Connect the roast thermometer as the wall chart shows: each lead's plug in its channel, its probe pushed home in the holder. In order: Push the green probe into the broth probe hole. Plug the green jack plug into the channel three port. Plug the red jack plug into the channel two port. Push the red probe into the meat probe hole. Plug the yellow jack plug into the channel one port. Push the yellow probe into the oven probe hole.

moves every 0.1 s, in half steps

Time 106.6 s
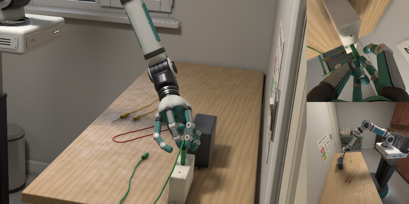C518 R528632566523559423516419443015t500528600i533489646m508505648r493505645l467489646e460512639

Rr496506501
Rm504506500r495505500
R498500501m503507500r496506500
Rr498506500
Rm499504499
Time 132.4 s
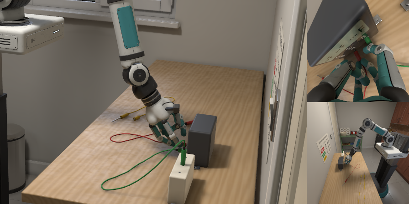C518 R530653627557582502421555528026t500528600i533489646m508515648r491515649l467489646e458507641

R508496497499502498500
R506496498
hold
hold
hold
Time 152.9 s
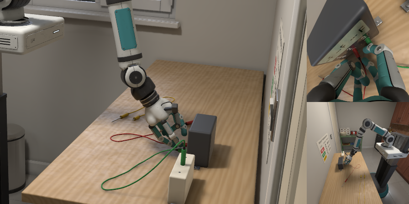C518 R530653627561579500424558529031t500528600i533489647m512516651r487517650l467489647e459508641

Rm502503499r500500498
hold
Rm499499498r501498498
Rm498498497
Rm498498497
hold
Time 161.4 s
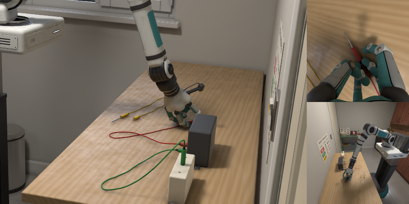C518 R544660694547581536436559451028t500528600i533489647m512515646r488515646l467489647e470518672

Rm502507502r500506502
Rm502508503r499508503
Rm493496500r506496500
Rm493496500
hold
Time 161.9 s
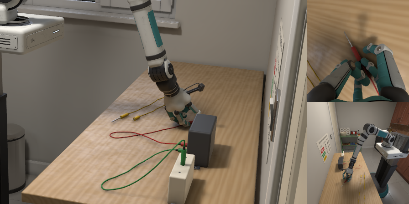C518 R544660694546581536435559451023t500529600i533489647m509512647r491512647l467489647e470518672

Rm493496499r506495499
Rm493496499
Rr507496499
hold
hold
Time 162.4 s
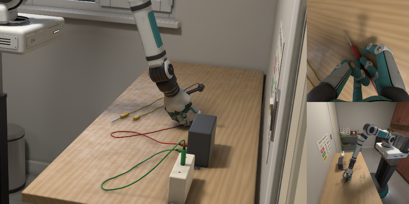C518 R544661694546581536436559451019t500529600i533489647m509509648r491509648l467489647e470518672

hold
hold
hold
R499488498
R499474498
R499458498
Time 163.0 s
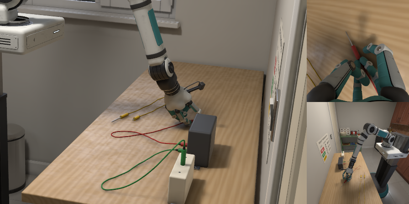C518 R544658694547581536436559451020t500528600i533489647m509509648r491509649l467489647e469516672

R496452498
R497466500
hold
hold
hold
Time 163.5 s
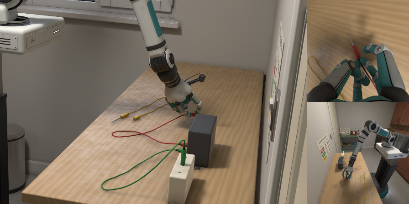C518 R544652694547581536436559451019t500528600i533489647m509509648r491509649l467489647e467511672

R490488500495492497500
R482478499488484494500
R476468499483478491500
R471466495480474491500
R470464491477474490500
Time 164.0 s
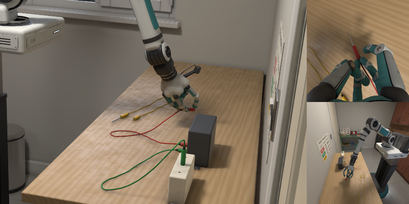C518 R539646694546582533448555435020t500529600i533489647m509509648r491509649l467489647e463504673

R469464484477474490500
R467462478477474490500
R468464469475474492500
R469464464475474492500
R469464455475474492500
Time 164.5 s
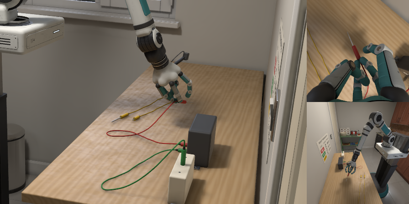C518 R531636687546585525472541413020t500528600i533489647m509509648r491509649l467489647e455493672

R469464448474474493500
R469464442474476493500
R469462432474476493500
R470462421474476490500
R471464413474476490500
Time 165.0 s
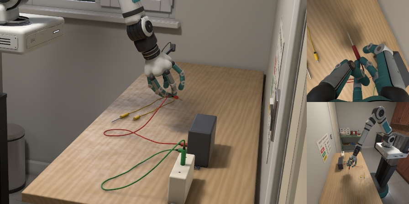C518 R524626669549586515497519402019t500528600i533489647m509509648r491509649l467489647e445483665

R472464407473478491500
R475466402473478491500
R477468401473480491500
R481472400471480492500
R485474397469480494500
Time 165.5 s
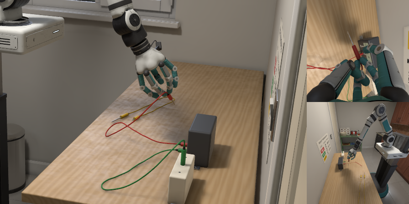C518 R517618643554584503518493402019t500528600i533489647m509509648r491509649l467489647e435477656

R487476398469480494500
R490478398469480497500
R493480401469480497500
R497482403469480497500
R499486406471480495500
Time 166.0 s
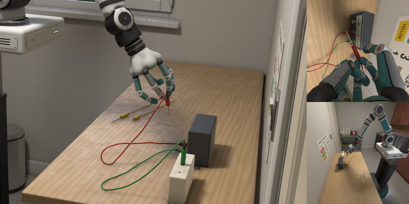C518 R516613617557581492534467412019t500529600i533489647m509509648r491509649l467489647e431476648

R502488409472478494500
R507490415471476492500
R507492423471476492500
R509494431472478494500
R514498438472478494500
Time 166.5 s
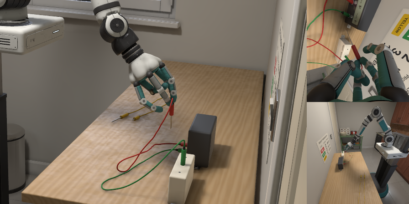C518 R518611592565574484550442436019t500528600i533489647m509509648r491509649l467489647e431481638

R516500443471476492500
R517504451472476494500
R519504459472476494500
R521506465472476494500
R522506473474478493500
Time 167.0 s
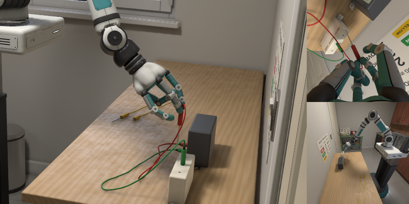C518 R524612579573566481558426466019t500528600i533489647m509509648r491509649l467489647e434488630

R522508480477480493500
R517506486481484495500
R512504493488488497500
R506500498493494498500
hold
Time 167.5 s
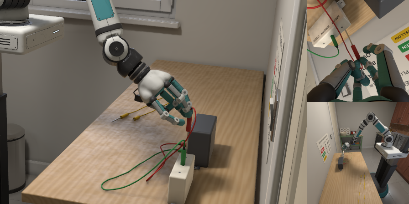C518 R529614575578560482558420486019t500529600i533489647m509509648r491509649l467489647e437492626

hold
hold
hold
R497506502493500501500
R495512504487500500500
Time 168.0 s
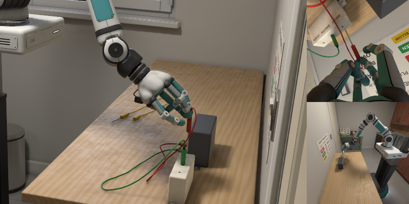C518 R528615575578560480559420489019t500529600i533489647m509509648r491509649l467489647e437493626

R495508504490500500500
hold
hold
hold
R498500501501500502500
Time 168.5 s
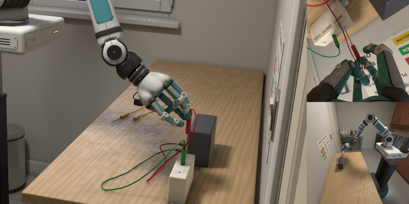C518 R528615576578559478559419491019t500528600i533489647m509509648r491509649l467489647e438493627

R500502500502500503500
R500506500
R498510501
R498516501502500499500
R498520501
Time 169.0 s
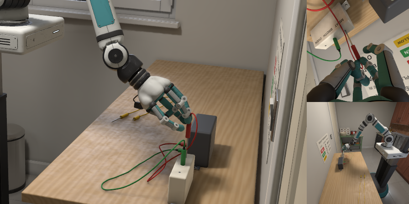C518 R528619576577560479560420490019t500528600i533489647m509509648r491509649l467489647e439495626

R498522501506500498500
R496522501509500498500
R496518501507500499500
R497512500
hold
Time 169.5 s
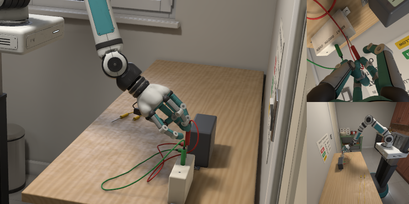C518 R528624576578560482559420486020t500529600i533489647m509509648r491509649l467489647e440499623

hold
hold
Rm495497498r505497497
Rm492495496r509494495
Rm489494495r512492493
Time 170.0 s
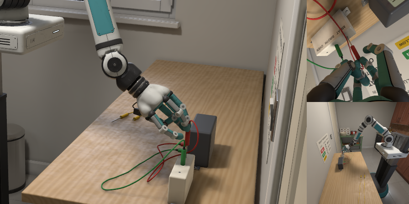C518 R528624576578560482559420486019t500528600i533489647m508508648r491508648l467489647e440499623

Rm488494495r515492491
Rm486495494r516493491
Rm483495492r517494491
hold
hold
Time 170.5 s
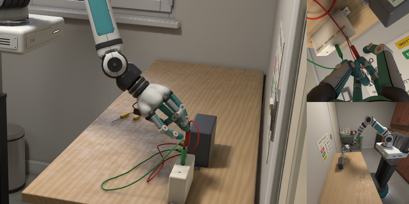C518 R528624576578560482559420486015t500528600i533489647m507506648r493506647l467489647e440499623

hold
R498506501
R501512502
R501516502
R498514501
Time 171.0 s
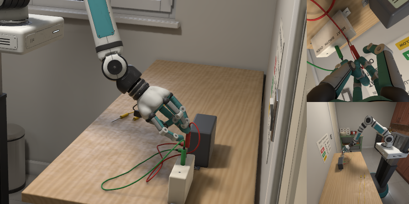C518 R529625576578560482558420486015t500528600i533489647m507506648r493507647l467489647e441500622

R498518501m497501499r504500499
R500522500m495500497r506500498
Rm493499496r508498497
Rm490495494r511494495
Rm488492493r511492494
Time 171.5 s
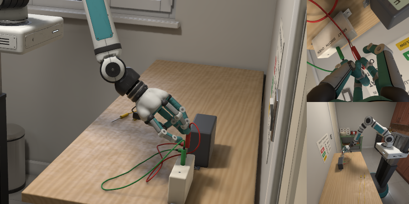C518 R528626576578559482558419487020t500529600i533489647m508510648r493510648l467489647e441502622

R504516502m488494495
hold
hold
hold
R501518502
hold
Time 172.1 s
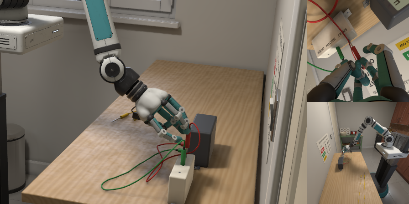C518 R528627576579559482557419487020t500528600i533489647m508511649r493511649l467489647e441502622

R501518502
hold
hold
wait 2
R501510502
R503504500
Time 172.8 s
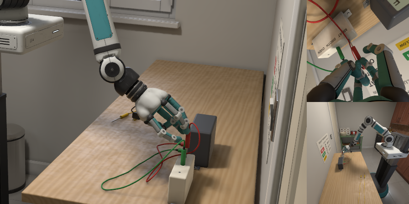C518 R528626576578559482558420486020t500528600i533489647m508510649r493510649l467489647e441501622

R504500502
R504496502
R503496500
hold
hold
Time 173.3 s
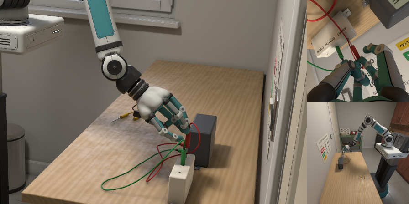C518 R528626576578560482559420486016t500528600i533489647m507507648r493507648l467489647e441500622

R498500501m504506501r496506501
hold
hold
Rm504506500r496506500
Rm504506500r496506500
